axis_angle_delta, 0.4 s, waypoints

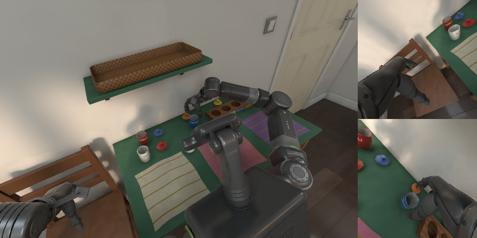R 633 -163 846, 0 0 -100, 97 26 0, 77, tips 15 0 125, 24 93 126, 6 93 125, -10 40 66, -22 39 59. L 384 412 923, 0 0 -100, -100 0 0, 96, tips 15 12 123, 21 -106 124, 4 -106 125, -13 -107 122, -28 -104 102. Base. Camera 46 190 1416, 69 -30 -66, -48 -87 -10

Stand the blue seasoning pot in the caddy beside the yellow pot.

right position: 0.0 -0.1 -0.6; gripper: 7.3; thumb: 0.0 0.4 0.0; index: 0.0 0.0 0.0; middle: 0.0 -0.2 0.0; ring: 0.0 0.0 -0.1; little: 0.0 0.0 -0.1
left position: 0.0 0.0 0.0
base: 0.0 0.0 0.0
